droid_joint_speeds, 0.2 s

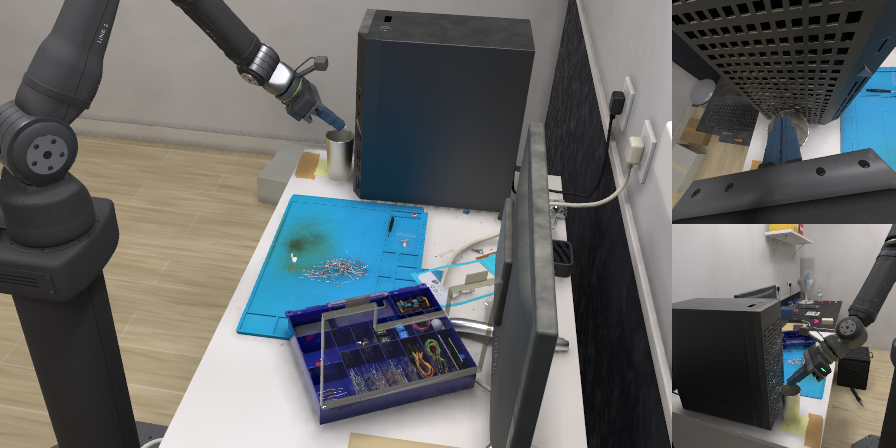R joints -53 40 101 79 -24 -56, 461 443 883, 70 27 -66, 37 -93 0, 1. Camera 734 -980 1618, -16 81 -57, 98 20 1

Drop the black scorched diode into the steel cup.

[-0.03, 0.17, 0.03, -0.64, -0.18, 0.68, 1.00]
